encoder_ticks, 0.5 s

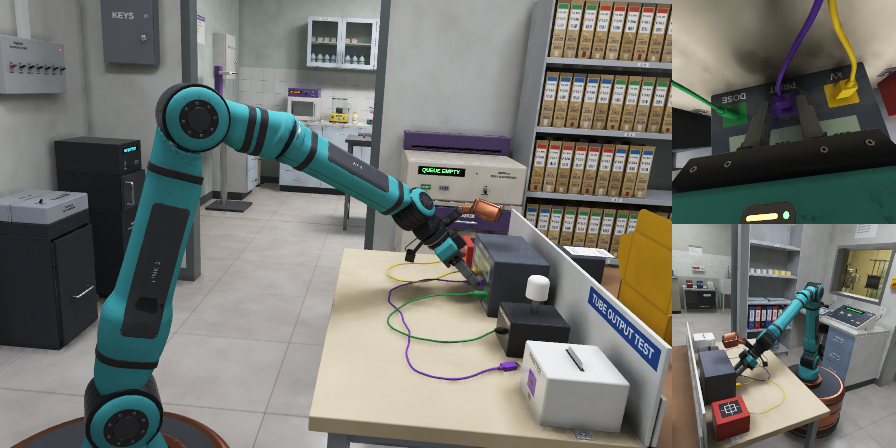R joints -29 10 107 -44 31 62, 791 322 53, 70 -1 -71, 1 100 0, 33. Camera 512 -887 484, -5 97 -26, 100 6 5
1713,2157,3263,1544,2396,2757,33

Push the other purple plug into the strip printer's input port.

1782,2083,3304,1699,2347,2518,38
